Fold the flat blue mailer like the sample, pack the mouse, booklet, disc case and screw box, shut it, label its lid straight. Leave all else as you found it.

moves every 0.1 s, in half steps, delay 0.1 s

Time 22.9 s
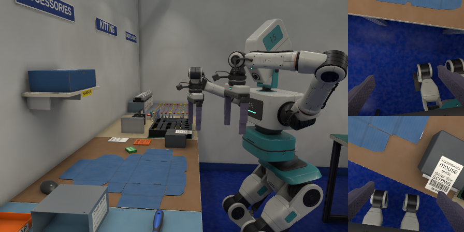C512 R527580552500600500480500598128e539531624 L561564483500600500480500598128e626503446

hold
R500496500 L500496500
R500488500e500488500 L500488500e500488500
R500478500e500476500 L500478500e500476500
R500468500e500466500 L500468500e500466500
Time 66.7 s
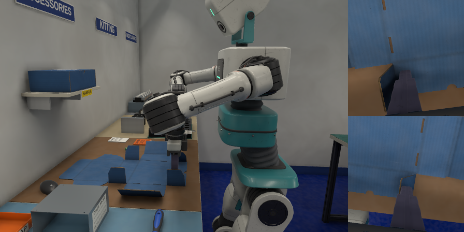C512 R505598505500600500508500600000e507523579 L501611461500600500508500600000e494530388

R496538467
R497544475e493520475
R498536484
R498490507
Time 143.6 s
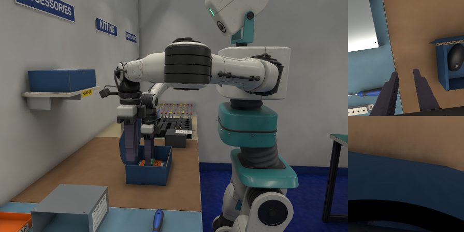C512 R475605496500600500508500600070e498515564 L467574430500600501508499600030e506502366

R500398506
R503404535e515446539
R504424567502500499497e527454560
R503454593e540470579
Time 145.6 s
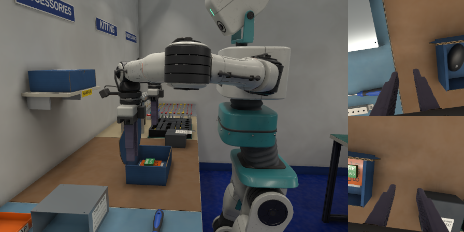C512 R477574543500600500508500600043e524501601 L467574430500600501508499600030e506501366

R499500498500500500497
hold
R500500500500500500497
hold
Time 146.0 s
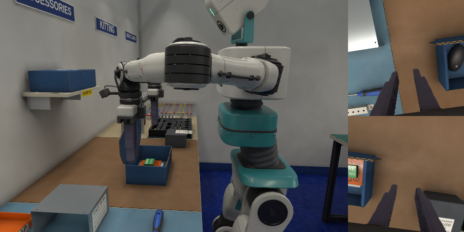C512 R477574543500600500508500600037e524501600 L467574430500600501508499600030e506501366

R500500500500500500496
B495500500
B483500500
B468500500
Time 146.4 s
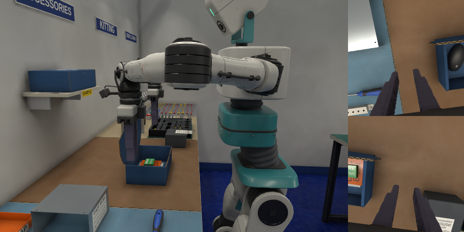C512 R478575543500600500508500600030e527501600 L468575430500600501508499600030e509501366

R506498500 B454500500
B447500501
B447500501
B453500500
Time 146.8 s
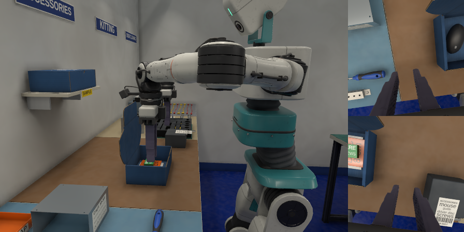C512 R496575541500600500508500600030e543501599 L486574429500600501508499600030e525502364

B463500500
B478500500
hold
L496504500499500498500
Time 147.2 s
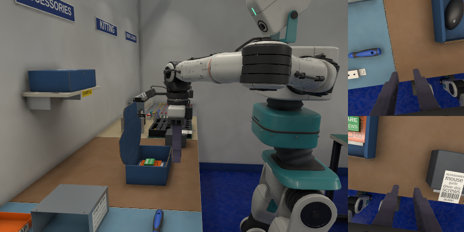C512 R513574540500600500508500600030e560501598 L504574427500600501508499600030e542502363

hold
hold
hold
hold
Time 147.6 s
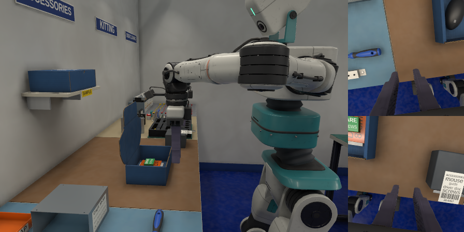C512 R512575540500600500508500600030e559501598 L503574427500600500508499600030e542502363

L498500501
hold
hold
hold
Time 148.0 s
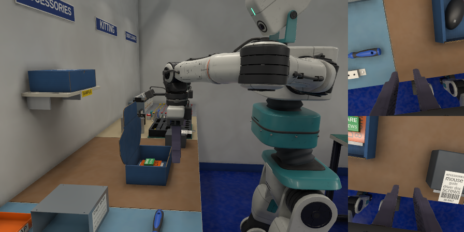C512 R512575540500600500508500600030e559501598 L503574427500600500508500600030e542501363

R474486493492474507514 L473492508512526510514
R447472484486446514500 L446484516522552519500
R437466481485436516500 L438480517526560522500
R437468481484436519500 L438480517528560524500
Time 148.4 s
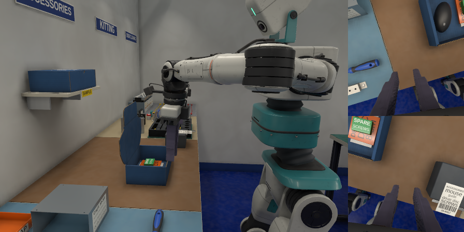C512 R506572538495600495488505599030e559501598 L497573429494599510528492596030e544503361

R438468483484438519500 L437480520529562525500
R438468483484438519500e491502493 L439480519528562524500
R437468481483436517500e484502487 L436480518528560524500
R435468482483436517500e478508481 L436482518528560524500
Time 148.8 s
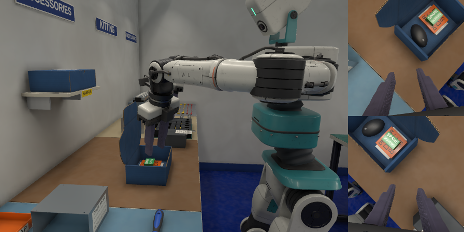C512 R491563534488596476437512577044e557502596 L482567434489592539574482565044e546508359

R434474484484436519500e468512471 L436486518527562526500
R433480487484438519500 L436490518527560526500
R438490489486444518500 L441496514524554523500e450526555
R441496492487450516500 L445500512520550520500e449518568
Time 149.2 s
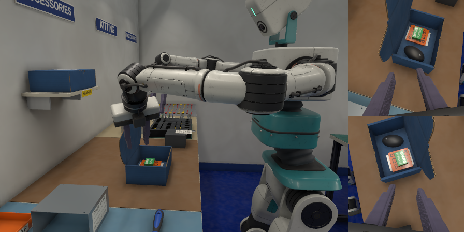C512 R476558531492591458408509538044e549505588 L468565438497579561597487522044e537514368

R445498497490458512500 L450502510517540517500e448516577
R450502498495474508500 L454504509511524513500e455508573
R454502496497486508500 L457504505507514508500
R461502500498490505500 L463502505504510505500
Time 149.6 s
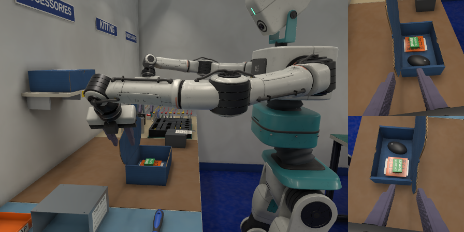C512 R466558530497587451401504513044e541507578 L458565441506572569600496496044e529516381

R477502502 L478502504
hold
hold
hold
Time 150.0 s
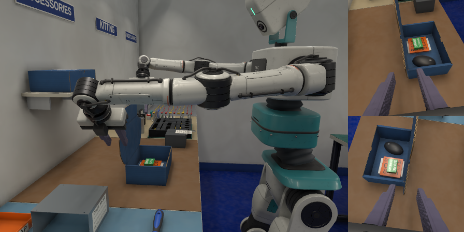C512 R461558529498586450400502508044e537507570 L454565442508570570600498491044e524515394

R498500501
hold
R500516489 L500512511
R501540474500500500482 L502532529501500502482
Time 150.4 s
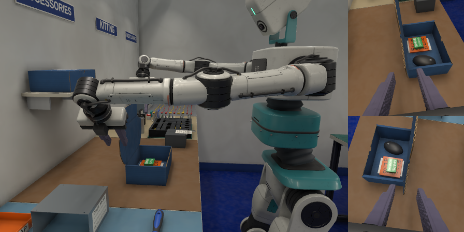C512 R461558529497587450400502509044e537507570 L453566441507571570600498492044e524516394

R499552468 L504542539
R499548470 L503540535
R499530481 L501526525
R499512492 L500510513
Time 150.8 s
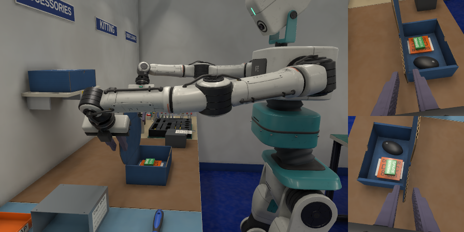C512 R461568523498587450400502508026e536512569 L454573448507571570600499492026e524520394

hold
R500500500501500502474 L501500497500500500474
hold
R500500500500500500500 L500500500
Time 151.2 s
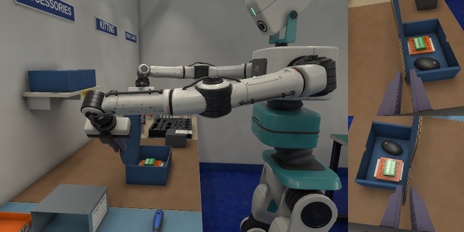C512 R460569522497587450400502508005e536513569 L454574450507571570600499492005e524521394

hold
hold
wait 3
L498502501
hold
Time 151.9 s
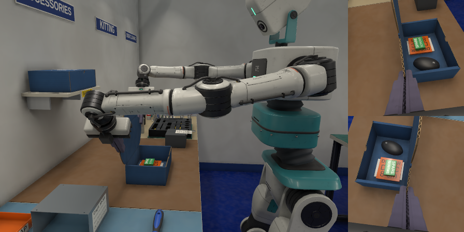C512 R460569522497587450400502508002e536513569 L454574450507571570600498491002e524521395

L499502503
hold
hold
R504502499500512500500 L501502502498488501500
R508502499501524502500 L507502502499476503500
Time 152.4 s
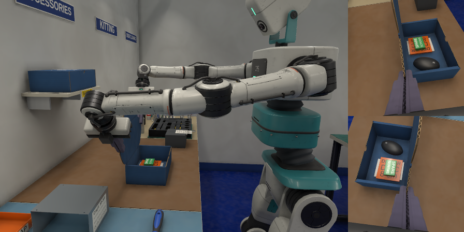C512 R460569522497587450400502510002e536513569 L454574450506571570600498493002e524521395

R512502498501526502500e530496557 L513502501499472503500e543506411
R510502498501526502500 L513502501501472502500e539500428
R510502498501528502500 L513502501501472502500e535496440
R514502497500538504500 L517504504500464504500e547490433
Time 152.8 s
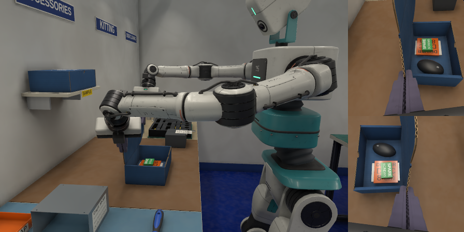C512 R463569522485587453404499530002e542512580 L457574450490571570599500514002e532522377

R519504493500548506500 L521504505500452506500
R521504492498552507500 L524506506500450506500e548468441
R518504491498544505500 L522506507502456506500
R514504492498538505500 L518506508501464504500
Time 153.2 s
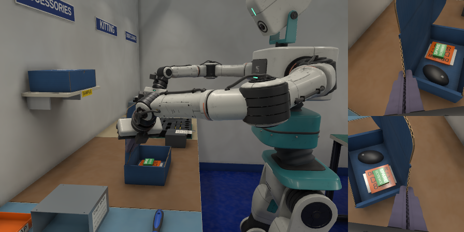C512 R467570520464585461421494561002e551510590 L461575451462568563588505548002e543518362

R512504493497536503500 L516506509501468502500e511494489
R512506491497536503500e504504505 L516508509501466504500e507510495
R514506491496536506500e503524501 L518510513504464505500e504530500
R514508491496538506500e499538496 L516510513504464505500e503556507
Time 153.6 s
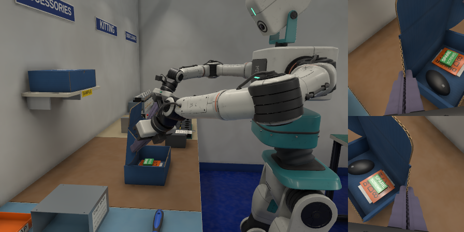C512 R470570518450582471441492580002e554509593 L465575453442564551571508570002e547516358

R513508489496538506500e494544489 L514510514504466505500e500570517
R514510486495544508500e486546480 L515512516507458506500e491578533
R516512481490556512500 L517516522510444509500
R518514478487566516500 L516516526514434514500
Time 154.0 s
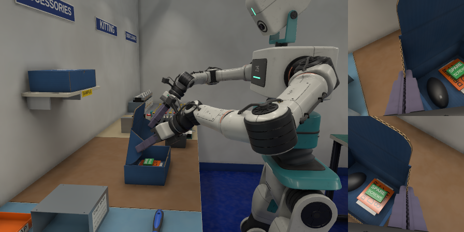C512 R473571516436576487472492596002e553519592 L469576456424556532544507590002e547531362

R517514477483568517500 L514516527518434514500
R519520482486550526500 L515522518517450523500
R526530490494522541500e500554472 L519532506510476537500e520560542
R530538495501504549500 L520538497505494547500e536546510
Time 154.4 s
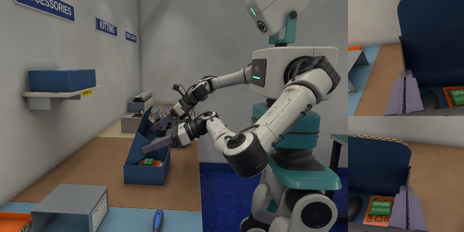C512 R477574511421560510514502599002e545530579 L473580461407537503502497600002e543553383

R529542498504500550500 L519542495503498548500e538546511
R523534498503500537500 L515534499501500538500e526536518
R512518498501500515500
L502506499500498500500
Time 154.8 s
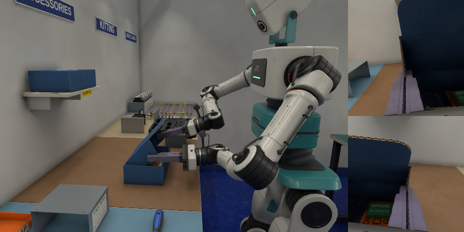C512 R483582511405530512514504599002e549543576 L476587460400504504504495600002e550562386

hold
L502504499
R502502499499498498516
hold
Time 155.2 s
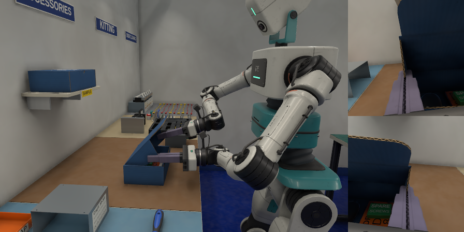C512 R483582511405530512514505599002e549543576 L476586460400504504503495600002e550562386

hold
hold
R498500501
hold
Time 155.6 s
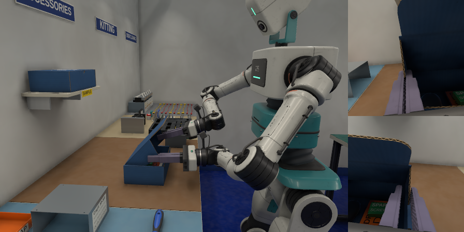C512 R483582511405530511513505599018e550543576 L476587460400504504503495600002e550562386

R519492499
R555480494
R564472512
R539468547e520476546
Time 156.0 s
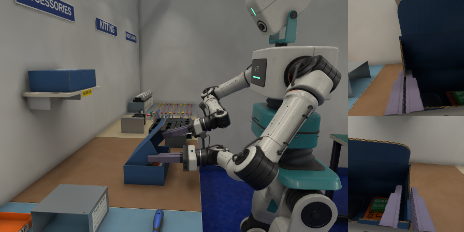C512 R491579510405531510513505599018e550544576 L476587460400504504503495600002e550562386

R509456559502502493482e516452558
R490430536501500480500e501436542
R483410511500498472500e488428526
R480406503500498472500e482422513
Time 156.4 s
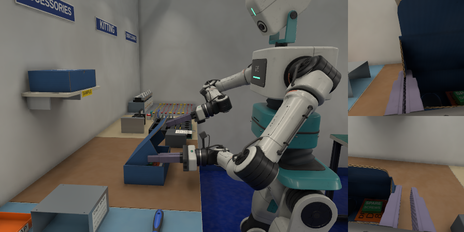C512 R492566519409540510513503599018e553535586 L476587460400504504503495600002e550562386

R480422482500496472500
R483448449499496470500
R487474421499498470500
R489494408499498470500
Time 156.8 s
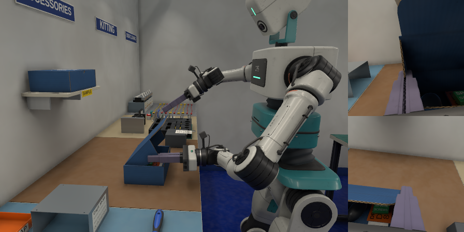C512 R488551512420559508511501599000e546521584 L476587460400504504503495600002e550562386

R490504405499496470500e450484408
R490506405498496473500e460482410
R502512426499498479500
R521526464e491504469
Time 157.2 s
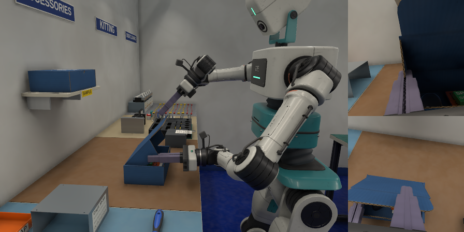C512 R486552491434575506509500600000e534518563 L476587460400504504503495600002e550562386

R529536493499498498500e501500502
R528540500e503502507
R522544500e503510503
R515552499
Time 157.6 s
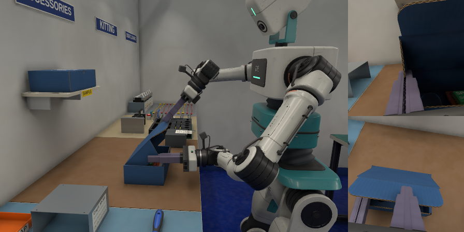C512 R491559489435576506508500600000e533518559 L477587460400503504503495600002e550563386

R509558501
R507564502
R501564502
R494558502
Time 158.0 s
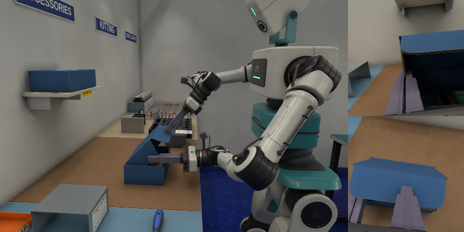C512 R493570489435576505508500600000e534523560 L477587460400503503503495600002e551563386

R484546502
R476532505
R488516502
R511496502e498492501
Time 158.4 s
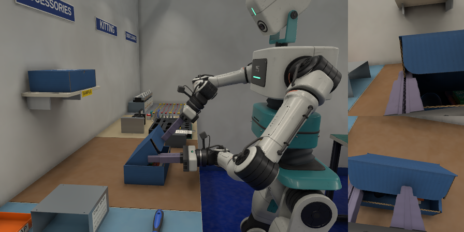C512 R489578489435576505508500600000e535528560 L477587460400504503503495600002e550563386

R520488501
R511494500
R501500502
hold
